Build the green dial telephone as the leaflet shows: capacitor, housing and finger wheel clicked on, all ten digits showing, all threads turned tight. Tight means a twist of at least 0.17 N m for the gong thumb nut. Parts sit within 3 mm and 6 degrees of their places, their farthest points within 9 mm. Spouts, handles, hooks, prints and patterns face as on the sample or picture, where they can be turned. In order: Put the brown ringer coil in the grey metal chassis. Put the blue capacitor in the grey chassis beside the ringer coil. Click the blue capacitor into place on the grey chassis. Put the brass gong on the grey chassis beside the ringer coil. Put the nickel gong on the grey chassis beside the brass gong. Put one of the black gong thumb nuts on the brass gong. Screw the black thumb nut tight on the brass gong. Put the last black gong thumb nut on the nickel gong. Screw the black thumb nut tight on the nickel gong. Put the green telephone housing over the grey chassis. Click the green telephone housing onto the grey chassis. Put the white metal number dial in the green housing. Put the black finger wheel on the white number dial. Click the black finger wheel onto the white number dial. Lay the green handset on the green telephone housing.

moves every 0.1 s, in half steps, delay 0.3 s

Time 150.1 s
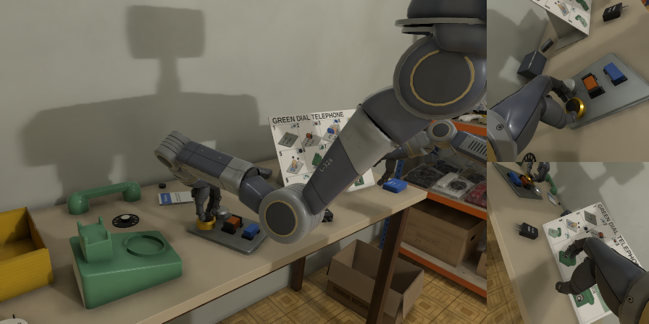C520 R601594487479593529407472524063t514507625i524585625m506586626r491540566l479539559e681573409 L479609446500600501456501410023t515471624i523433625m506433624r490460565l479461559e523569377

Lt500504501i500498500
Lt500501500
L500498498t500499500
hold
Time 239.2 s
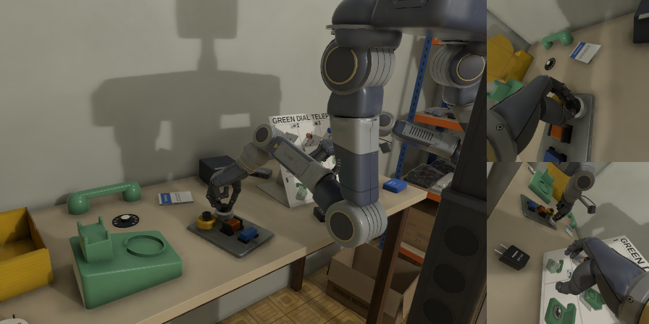C520 R565594492466593512407469478063t514507625i524585625m506586626r491540566l479539559e673573461 L491609460500600500600500490015t515468624i525439626m506439625r491460558l479460552e559581394

L502514498500528500500t504469487r500498499l500499499
L502514498500534498500
L502512500498536498500
L502512500498536498500
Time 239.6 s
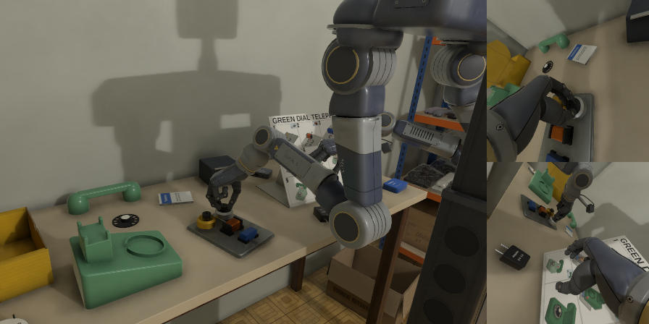C520 R565594492466593512407469478063t514507625i524585625m506586626r491540566l479539559e673573461 L491610459499600500597501478014t517468624i525439626m506440624r490458557l478459551e561581392

L502512500500534498500
L502512500500522498500t500469487
hold
hold
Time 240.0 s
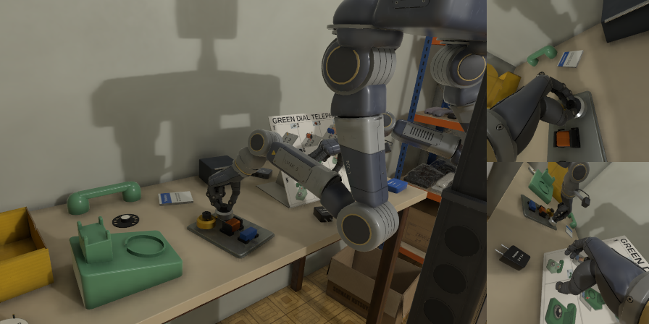C520 R565594492466593512407469478063t514507625i524585625m506586626r491540566l479539559e673573461 L490610459499600501588501453014t518468624i525439626m506440624r490457556l478458551e563580390

L502512500498504498500
L502510500498512498500
L502510502498520498500t499469487m499510496
L502510502498524498500
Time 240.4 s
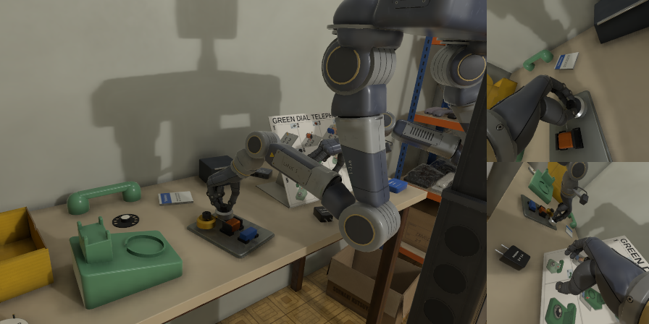C520 R565594492466593512407469478063t514507625i524585625m506586626r491540566l479539559e673573461 L490610459499600501587501450014t518468624i525439626m506440624r490457556l478458551e564580390

L502510500500526498500
L502512500500526498500
L502512500498524500500t498469487
L502512500498516498500
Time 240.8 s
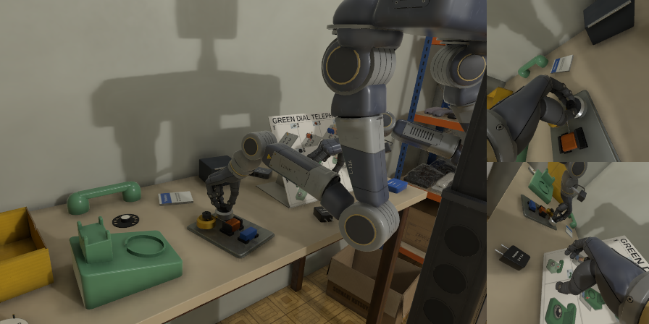C520 R565594492466593512407469478063t514507625i524585625m506586626r491540566l479539559e673573461 L490610460500600500577500437014t518468624i525439626m505441624r490457556l478458551e564580391

hold
hold
L502512500500504498500t497469487
L502512500500512498500
